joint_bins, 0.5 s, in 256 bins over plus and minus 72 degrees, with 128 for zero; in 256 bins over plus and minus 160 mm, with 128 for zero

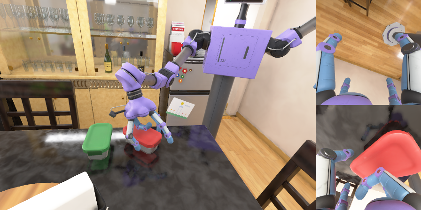R joints 47 24 62 90 -131 -113, 728 -397 56, 16 38 -91, -92 39 0, 120, tips 0 -70 179, -26 1 111, 0 70 179, -110 0 179. L joints -1 138 117 -69 82 -95, 444 406 292, 0 0 -100, 0 -100 0, 195, tips 0 110 179, 110 0 179, 0 -110 179, -110 0 179. Camera 1229 -282 494, -87 -15 -48, -21 98 7

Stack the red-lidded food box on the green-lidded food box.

128 133 128 133 121 131 157 128 128 128 128 128 129 128 128 128 128 128 128 128 128 128 128 128 128 255 128 128 128 128 128 128 128 128 128 128 128 128
